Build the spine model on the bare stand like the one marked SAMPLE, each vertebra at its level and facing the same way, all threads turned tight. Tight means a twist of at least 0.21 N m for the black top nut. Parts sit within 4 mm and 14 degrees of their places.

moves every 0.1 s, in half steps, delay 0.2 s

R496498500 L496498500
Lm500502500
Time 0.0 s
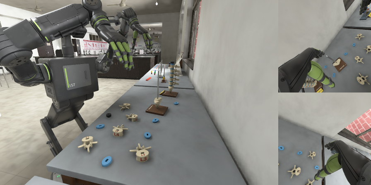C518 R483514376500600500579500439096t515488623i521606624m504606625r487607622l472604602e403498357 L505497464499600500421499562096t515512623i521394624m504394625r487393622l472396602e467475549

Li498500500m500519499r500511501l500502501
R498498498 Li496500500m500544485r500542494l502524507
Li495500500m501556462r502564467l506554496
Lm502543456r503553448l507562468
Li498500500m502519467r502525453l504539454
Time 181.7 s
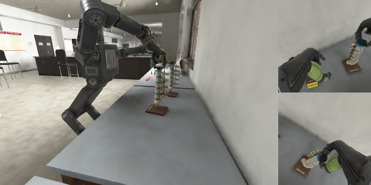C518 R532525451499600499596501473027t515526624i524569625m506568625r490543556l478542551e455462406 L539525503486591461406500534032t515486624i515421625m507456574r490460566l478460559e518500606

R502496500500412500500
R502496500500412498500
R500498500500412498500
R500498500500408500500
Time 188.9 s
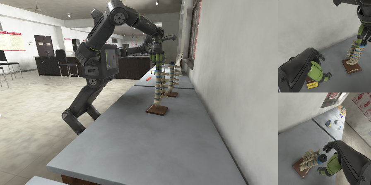C518 R532525451500600500483499401061t514508624i524584625m506584625r490541561l478539555e475457435 L539525504486591461406500534032t515486624i515421625m507456574r490460566l478460559e518500606

hold
R498488498r500500502
R496468498r500501502l501500501
R494454482500492500500
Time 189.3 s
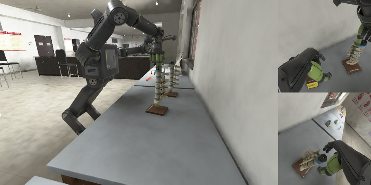C518 R532525451500600499483499401060t515509624i523584625m506584625r490539564l478540558e475457435 L539525504486591461406500534032t515486624i515421625m507456574r490460566l478460559e518500606

R489454449500478500500
R483462415500466500500l500499501
R479472394500456498500e424494409
R479482390500454498500e420504410
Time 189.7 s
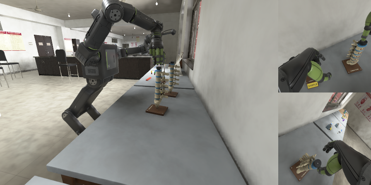C518 R531517444500600499494499400060t515509624i523584625m506584625r490540566l479540559e471454431 L539525504486591461406500534032t515486624i515421625m507456574r490460566l478460559e517500606

R480486402500458500500
R486488423500466500500e446532425
R490490445500474500500e464536441
R492494465500484500500
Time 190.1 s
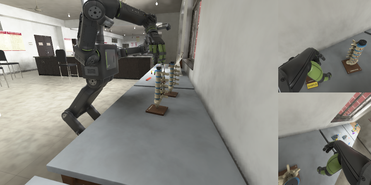C518 R526513422500600500525500403060t515509624i523584625m506584625r490540566l478539560e454455412 L539525503486591461406500534032t515486624i515421625m507456574r490460566l478460559e517500606

hold
hold
R498498502498500500500
hold
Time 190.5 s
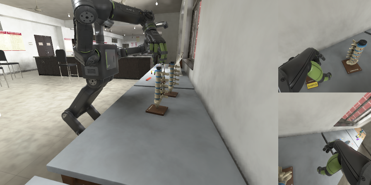C518 R525512416500600501535501406060t515509624i523584625m506584625r490540566l478539560e448460404 L539525503486591461406500534032t515486624i515421625m507456574r490460566l478460559e518500606

hold
hold
hold
hold
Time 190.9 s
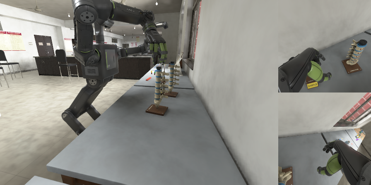C518 R525512416500600500535500406060t515509624i523584625m506584625r490540566l478539560e448460404 L539525503486591461406500534032t515486624i515421625m507456574r490460566l478460559e518500606

hold
hold
hold
hold
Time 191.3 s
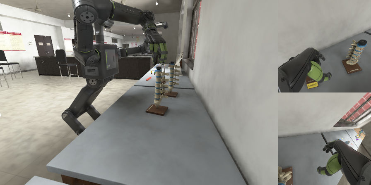C518 R525513416500600500535500406060t515509624i523584625m506584625r490540566l478539560e448460404 L539525503486591461406500534032t515486624i515421625m507456574r490460566l478460559e518500606

done
